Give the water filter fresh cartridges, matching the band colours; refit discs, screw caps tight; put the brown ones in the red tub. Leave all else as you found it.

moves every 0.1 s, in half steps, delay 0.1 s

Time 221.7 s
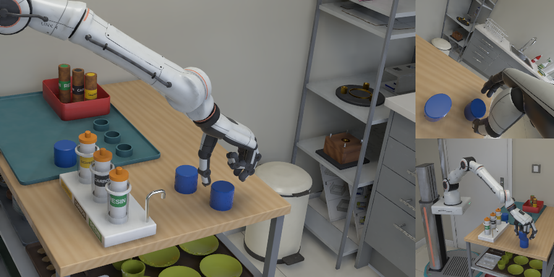C526 R527703608499600500588501548075t521519677i534614678m509614678r486557594l470555585e409593573

R498516497t500501500
R499532496t501509499i499496499m500496499r500500499l500500499
R499538496t500502500i500498500m500498500r500499500l501500500
R499528498t500507500i500496500m500497500r500500499l500500499
R497514500t501516498i500491500m500492499r500501496l500501497
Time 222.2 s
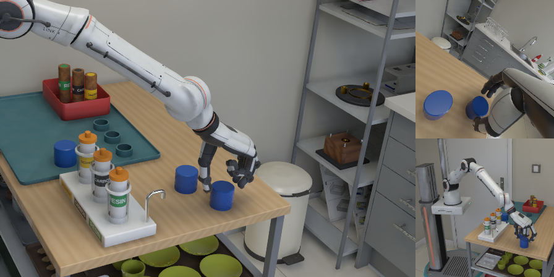C526 R528709607500600500588500548067t522524676i533612678m509612677r486557593l470555584e411595573

Rt500502500i500499500m500499500r499500500l500500501
Rt500494500r500500502
Rt499489501i500504500l500500502
Rt500500501i500497500m500497500
Rt500510500i500490500m500491500
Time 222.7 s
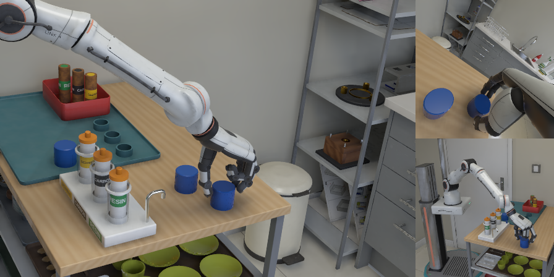C526 R528711607500600500588500548066t521524676i534610678m509610678r486557594l470555585e411596573

R497498500500498500500t500512500i500488500m500489500l501500500
Rt500504499i500499500m500499500
Rt501515497i499494499m500497499r500500497l501500498
R497498500500498500500t503529492i498488497m500491496r500500496l501500496
R497494500t503534491i498483496m500485495r500500496
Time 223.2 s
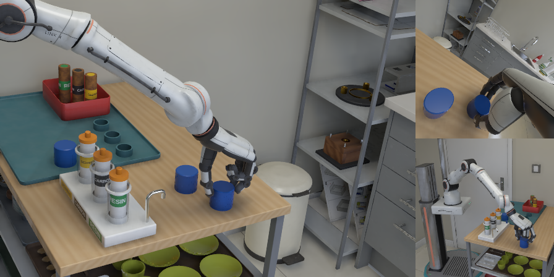C526 R528711607500600500587500549053t521530676i534605678m509604678r486557593l470556584e411596573

R497476500500494500500i498482496r500500496l501501496
R492454496500488500500t503533491i498480495m500484495r500500496l501501496
R473436486500478500500i498480496r500500496
R452428475500468500500r499501496l500501497
R437428466500460500500r499501496l500500497
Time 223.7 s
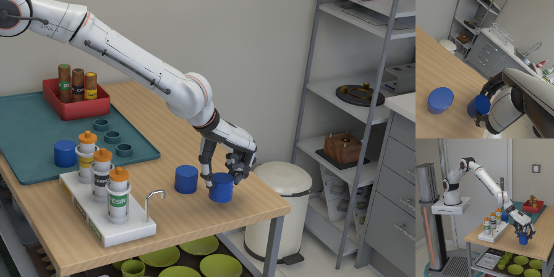C526 R525703606500600500582500558050t521532676i534604678m509602677r486557587l471557578e409592571

R428434460500456503500i497481496r500501496l500501497
R425438457501452504500r500501496l500501497
R424438459501448504500
R424438459499442506500r499502498l500501498
R424438459499440506500
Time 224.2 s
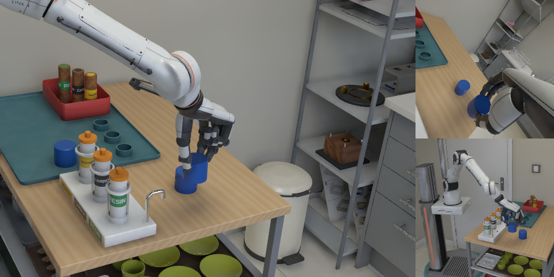C526 R507685596502600500550499587050t521532676i534604678m509602677r486558581l469559573e398579562

R424436456499438506500
R424438459499438506500r500502499
R420448457498440507500
R415458455498442507500
R416474452499444508500
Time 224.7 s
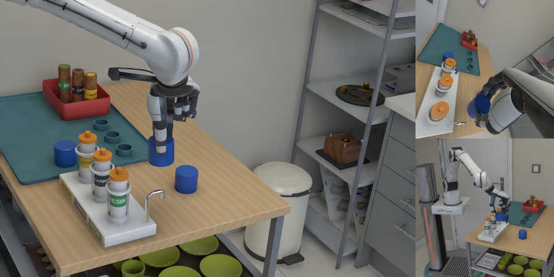C526 R487668584503600500494500600050t521532676i534604678m509602677r486561579l469559572e392574558

R418492455497448510500
R432504462496460508500
R450506473498472507500
R473506486498484507500
hold
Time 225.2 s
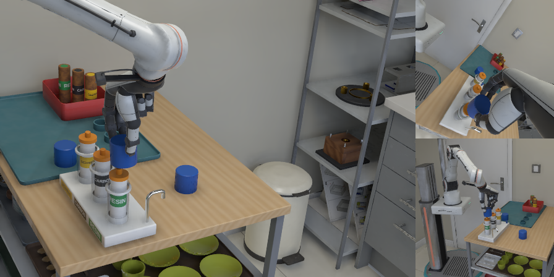C526 R468665574502600501453500588050t521532676i534604678m509602677r486561579l469559572e388571556

hold
hold
hold
hold
R496500501
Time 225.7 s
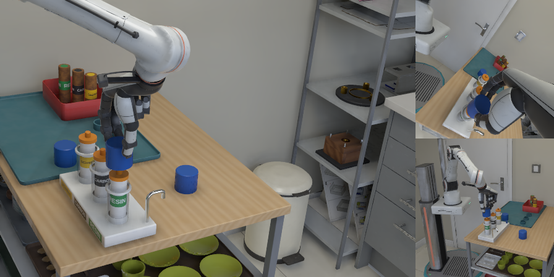C526 R467666573500600500451500587050t521532676i534604678m509602677r486561579l469559572e389571556

hold
Rt504534491m499485496
hold
hold
R497518500
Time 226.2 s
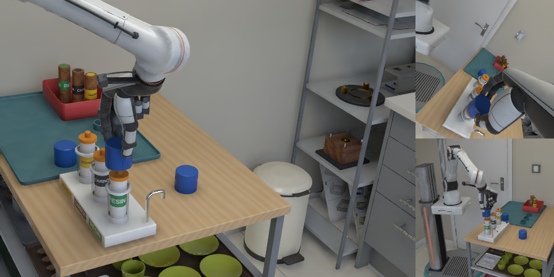C526 R467666573500600500451500587050t522532676i534604678m508602677r486561579l469559572e389571556

R497540502
R497546502
R498536501
R497530500
R497522500
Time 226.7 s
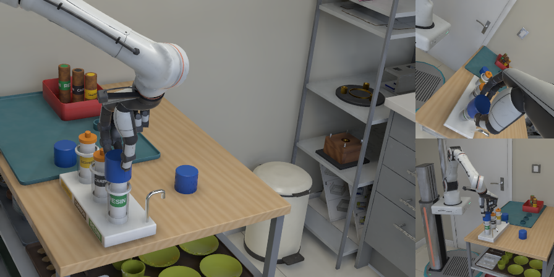C526 R466675574499600500451500587049t522532676i534604678m508602677r486561579l469559572e391573556

R497512500
R497502500
hold
hold
R494500499499538498500
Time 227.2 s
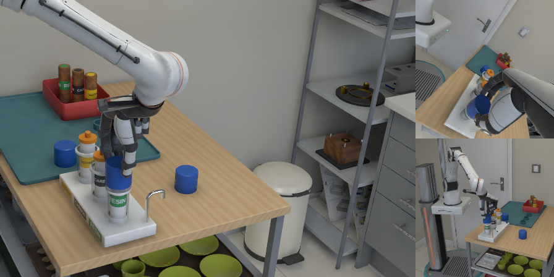C526 R467679574500600500451500587050t522532676i534604678m508602677r486561579l469559572e392574556

R494500499499578498500
R494500499500594497500
R494500499500600497500
R494500502500602497500
R494500502500602497500
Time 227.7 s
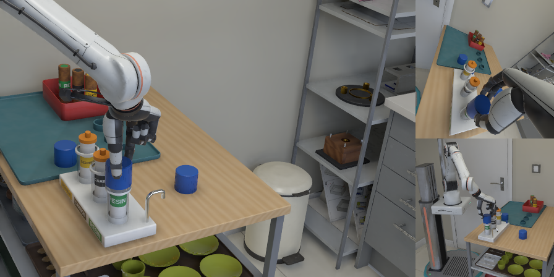C526 R467679573498600500516500599050t522532676i534603678m508601677r486561579l469559572e378564555

R494500502499594496500
R495500504499586496500
R495500504498572497500
R497500505499560498500
R497500505499550498500
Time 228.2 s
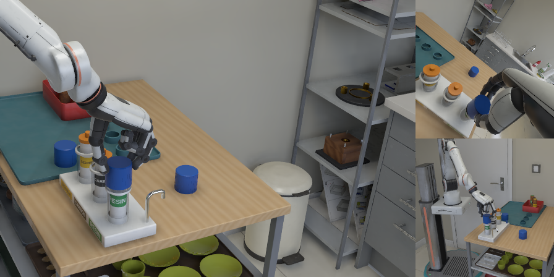C526 R466679573499600501585501553049t521531676i534603678m508601677r486561579l469559572e356556559

R498500504499540498500
R498500504497532500500
R498500504497526500500
R498500504499522498500
R498500504500520500500
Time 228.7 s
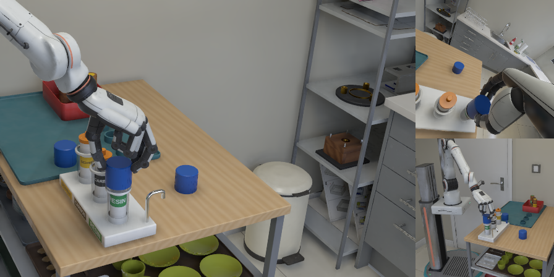C526 R466679573499600500598501519049t521531676i534603678m508601677r486561579l469559572e349555561

R500500503500520500500
R500500503498520501500
R500500503497518500500
R500500503499518498500
R500500503500522500500
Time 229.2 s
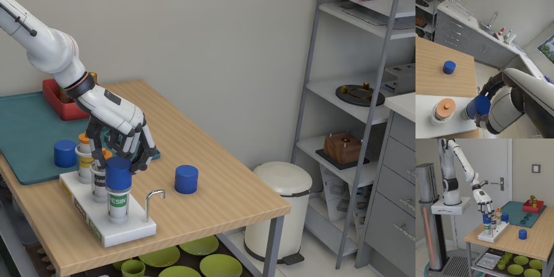C526 R466679573500600500600500501049t520531676i534603678m508601677r486561579l469559572e348555562

R500500503500526500500
R500500503500530500500
R500500503500536500500
R501500502498550501500
R501500502498562501500
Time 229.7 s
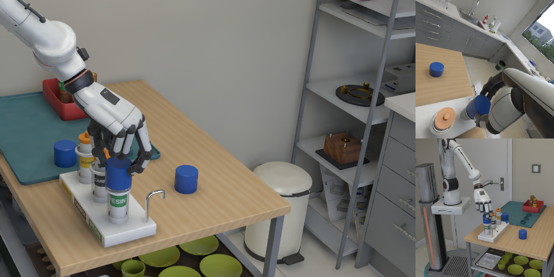C526 R465679573500600501597500474049t521532676i534603678m508601677r486561579l469559572e348555563

R502500503500572500500
R502500503500586500500
R502500503498594501500
R502500503498600501500
R504500502498602501500
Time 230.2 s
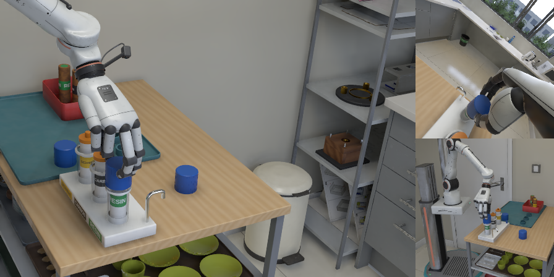C526 R465679574500600501554500416050t521531676i534603678m508601677r486561579l469559572e361558570

R503500500501602502500
R503500500501604502500
R503500500501604502500
R502500499501604502500
R502500499503602500500
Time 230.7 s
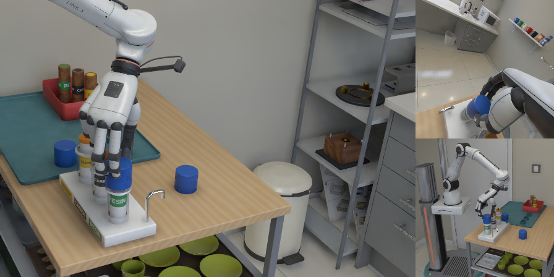C526 R466679574501600499459500409049t521531676i534603678m508601677r486561579l469559572e385570577

R500500497503604500500
R500500497503604500500
R500500497504604499500
R499500496504602499500
R498500497504600499500
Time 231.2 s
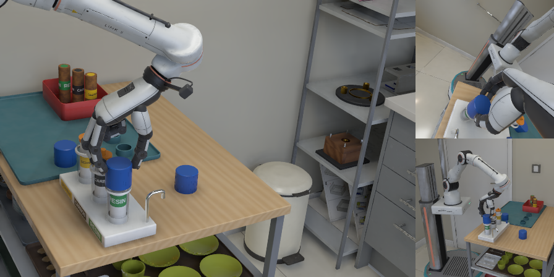C526 R466679574500600499401500484049t521531676i534603678m508601677r486561579l469559572e400582571

R498500497503592498500
R496500495503568498500
R495500497503532498500
R496500498
R496500498502500499500
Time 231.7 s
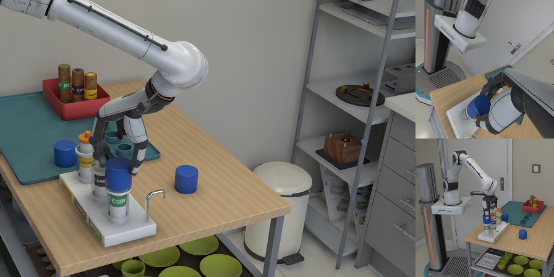C526 R466679574499600499414500551049t520531676i534603678m508601677r486561579l469559572e400581562

hold
hold
Rt502518496i499491498m500493498
Rt500499500i500499500m500499500
R496500498499498498500i500501500m500501500
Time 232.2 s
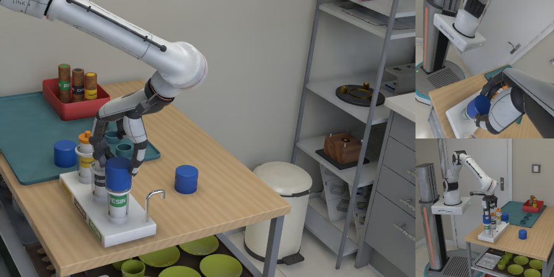C526 R466679574500600500414500551050t521531676i534603678m508601677r486561579l469559572e400581561

R496500498499492498500t500499500i500502500m500502500
R499500498500462500500t500499500i500502500m500502500
R497498500500430500500t500498500i500503500m500503500
R497498502497408500500t501492500i500506500m501507500r500498505l501498505
R497496502497398500500i500504500m501508500l500498504
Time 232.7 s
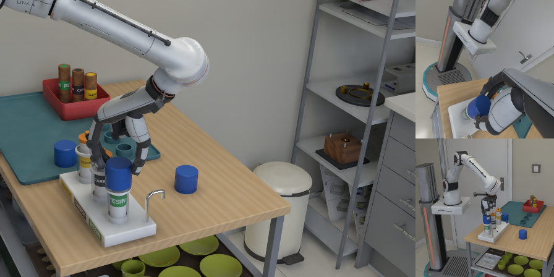C526 R466680574500600501403500524056t520527677i534606678m508605677r486561579l469559572e401582565

R498496504496396501500t501496500m501504500r500497510l501497508
R498496501496396501500r500499506l500499505
R496496501496394501500t500501500r500500505
R496496501497394500500t500501500r500500503l500500502
R497494500497396500500t500501500r500500503l501499503
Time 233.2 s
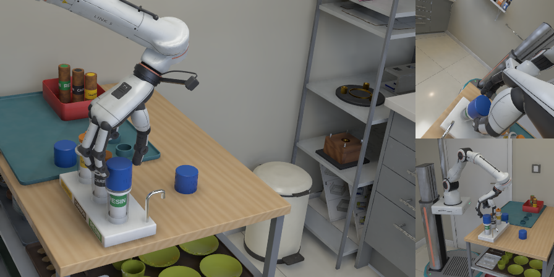C526 R466680574500600501427501432067t521522677i534610678m509611677r486558589l469556580e393576576

R497494500496396498500l501499503
R497496500496396498500r500499502
R496496501498396497500l500500502
R497496500499396498500
R496496498499398498500
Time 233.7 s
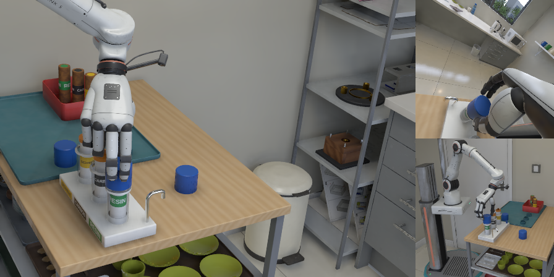C526 R466680574499600501518501402067t521522677i534610678m509611677r486557593l470555584e371562574

R496498498499404498500
R497498500500406497500
R497496500500418497500
R494496499500432497500l501500500
R497496500503452498500
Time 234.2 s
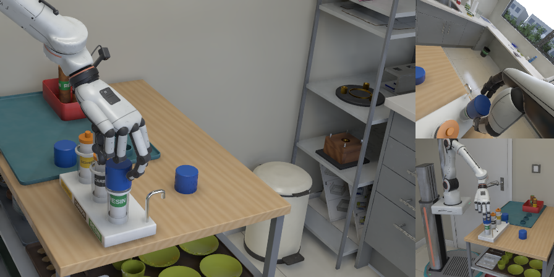C526 R465680573498600499589501454067t521522677i534610678m509611677r486557593l469555585e352555565

R500496497503478498500
hold
hold
hold
hold
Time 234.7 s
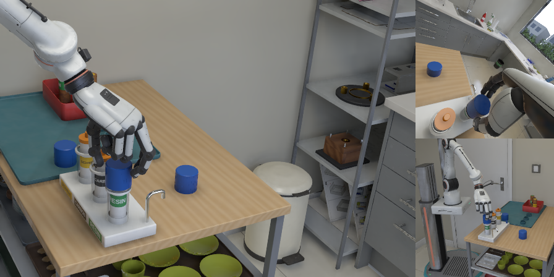C526 R465679573499600500597501475067t521522677i534610678m509611677r486557593l470555585e348555563

hold
R501498502
hold
hold
hold
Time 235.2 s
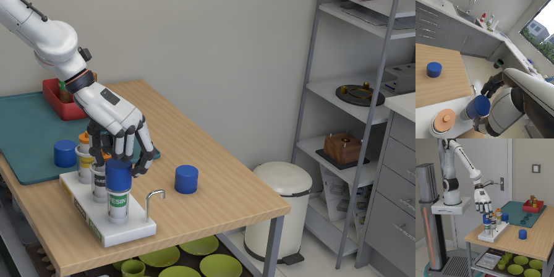C526 R466679573500600500597500475067t521522677i534610678m509611677r486557593l470555585e349555563

Rt500505500i500495500m500496500
Rt500511500i500490500m500490500
Rt500512500i500489500m500489500
R499500498500506500500t500503500i500499500m500499500l500500499
R499500498500528500500t501515497i499494499m500497499r500500497l500501497
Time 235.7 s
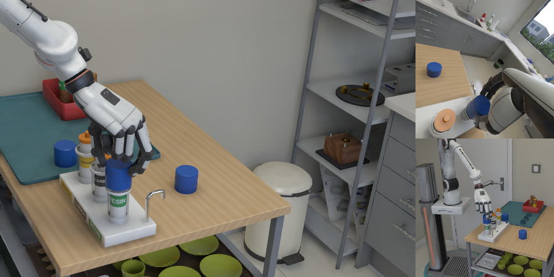C526 R466679573500600500597500475053t521529677i534603678m509603678r486557593l470555585e349555563

R498500501500550500500t503529493i498488497m500490496r500500496l501500496
R501500502500570500500t504535490i498483496m500486495r500500496l501501496
R503498500500586500500t504533491r500500496l501501496
R504498502498594501500t504536490i498480496m499485496r500500496l501501496
R504498502498600501500r500501496
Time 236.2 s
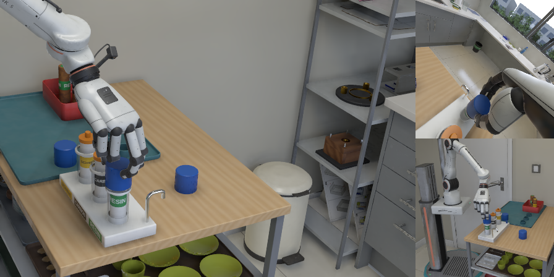C526 R465680573500600501571501429050t520531676i534603678m509601677r486557589l470556580e356556567

R506498501498600501500t505536490r500501496l500501497
R504500499498602501500t506537490m500486496r499501496l500501497
R504500499501606502500t507535491i498483496m500487496r499501496l500501497
R504500499501606502500t507533491m500488496l500501497
R503500498501604502500t508531492i498484496r500502498
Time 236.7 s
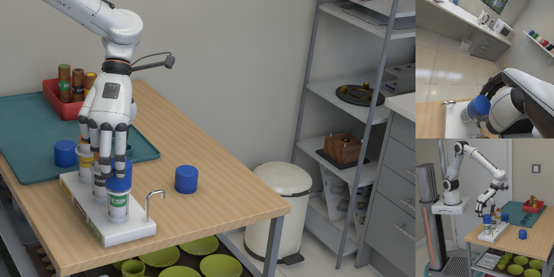C526 R465680574501600500480500402049t518531677i534602678m508601677r486558582l470558575e380567577

R503500498501604502500t508530493m500489497r500502498l500501498
R505500496503604500500t507529493i498485497l500501499
R503500495503606500500r499502499
R502500493504606499500
R502502493504606499500i498484496
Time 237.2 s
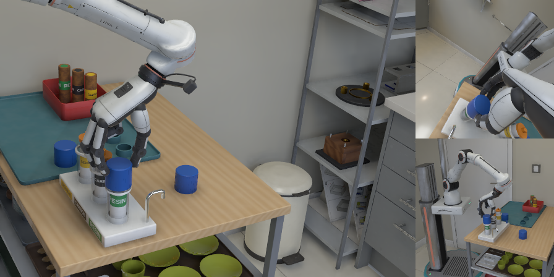C526 R466680574500600499406500465050t520531677i534602678m508601677r486560580l469559572e399581573

R499500493504598499500
R499500493503592498500t506530492i498483496
R499500493503566498500t507532492m500488496
R498500494503528498500t507533491i498482496
Rm500487496
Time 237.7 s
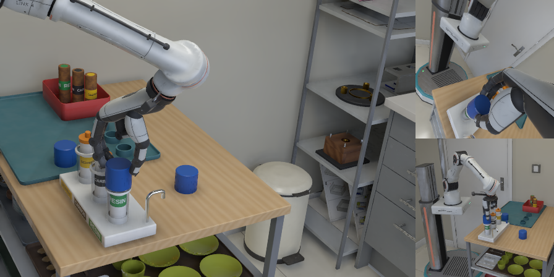C526 R466680574499600499413500548050t520531677i534602678m508601677r485561580l469560572e401581562

hold
Rt506532492m500488497
Rt503515497i499491498m500494498
Rt500499500i500500501m500499500
R498500494500498500500i500501500m500501500
